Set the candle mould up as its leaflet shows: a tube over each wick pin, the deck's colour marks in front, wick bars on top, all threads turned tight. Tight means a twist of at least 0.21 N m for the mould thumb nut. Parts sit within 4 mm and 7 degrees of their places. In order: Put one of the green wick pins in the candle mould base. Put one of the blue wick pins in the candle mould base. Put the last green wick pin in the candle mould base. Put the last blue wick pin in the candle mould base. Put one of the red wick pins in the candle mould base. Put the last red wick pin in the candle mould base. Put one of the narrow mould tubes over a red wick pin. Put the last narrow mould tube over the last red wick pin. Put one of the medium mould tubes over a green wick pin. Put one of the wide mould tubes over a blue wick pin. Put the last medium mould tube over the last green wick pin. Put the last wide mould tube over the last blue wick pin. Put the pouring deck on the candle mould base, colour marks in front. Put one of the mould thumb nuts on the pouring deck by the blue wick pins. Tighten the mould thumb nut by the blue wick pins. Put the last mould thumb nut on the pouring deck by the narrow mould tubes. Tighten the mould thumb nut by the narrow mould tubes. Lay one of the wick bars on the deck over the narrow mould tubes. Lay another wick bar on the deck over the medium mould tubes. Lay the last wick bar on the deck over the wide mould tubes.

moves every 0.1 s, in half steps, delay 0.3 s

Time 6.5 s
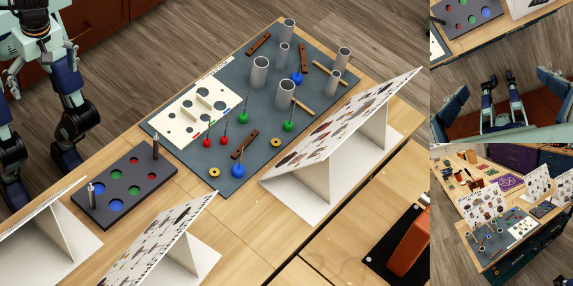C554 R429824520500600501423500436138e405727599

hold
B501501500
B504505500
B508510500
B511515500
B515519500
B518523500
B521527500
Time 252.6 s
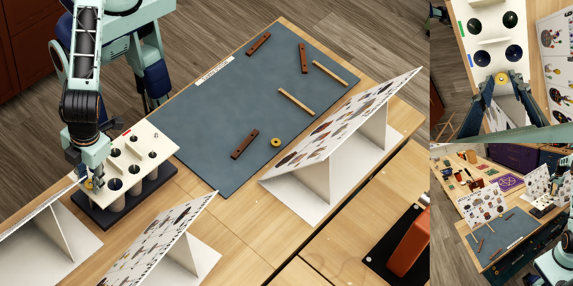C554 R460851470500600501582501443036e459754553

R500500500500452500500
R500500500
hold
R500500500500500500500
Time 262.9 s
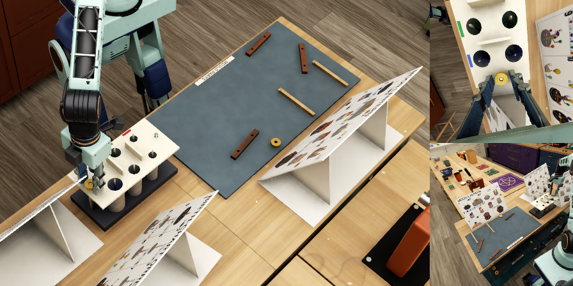C554 R460851470499600500581501441036e460754553

R498500500500432500500
R500500500500438500500
R500500500500468500500
hold
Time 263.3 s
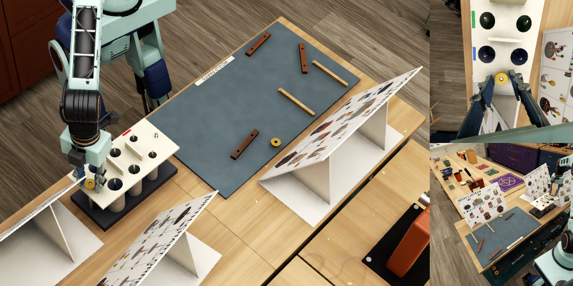C554 R460851470499600500597501475036e457754553

R500500500500500500500
hold
R500500500500500500484
hold
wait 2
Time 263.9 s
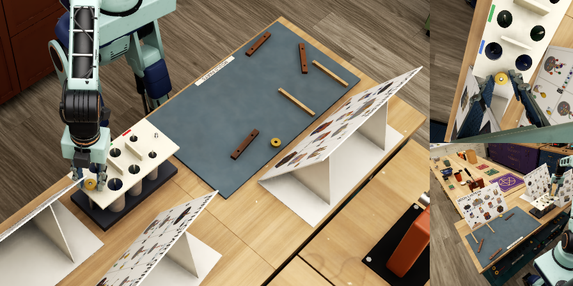C554 R460851470499600500599501489036e456754553

hold
hold
R500500500500508500500
R500500500500534500500
R500500500500558500500
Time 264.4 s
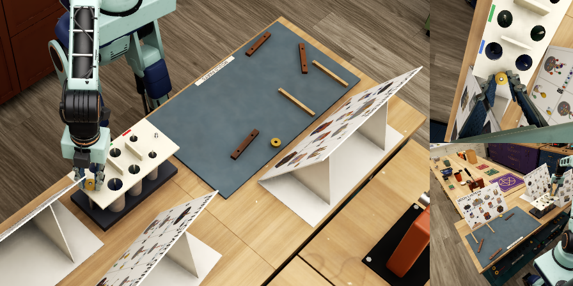C554 R460851470499600500599501490025e456754553

R500500500500568500500
R500500500500562500500
R500500500500532500500
R500500500500510500500
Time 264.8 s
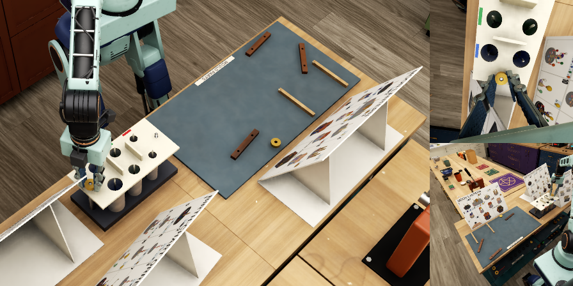C554 R460851470499600500592501460025e459754553

hold
hold
R500500500500500500510
hold
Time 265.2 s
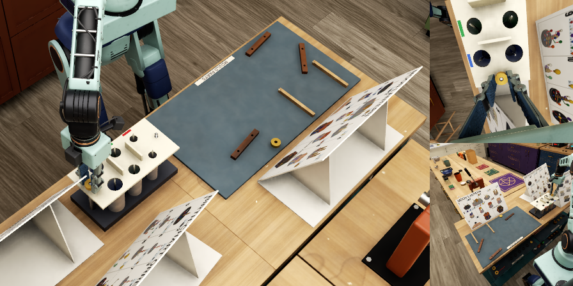C554 R460851470499600500581501441025e459754553

hold
hold
R500500500500490500500
R500500500500464500500
